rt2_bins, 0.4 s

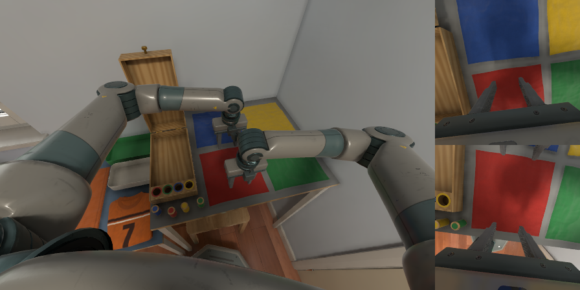R 419 -24 80, 6 2 -100, 39 -92 0, 63. L 594 50 83, 6 3 -100, 39 -92 0, 63. Base. Head 10 52. Camera 131 13 676, 60 11 -79, 17 -98 0

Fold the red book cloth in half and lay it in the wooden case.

0 125 127 97 128 130 128 150 126 128 97 127 130 129 150 128 128 128 128 128
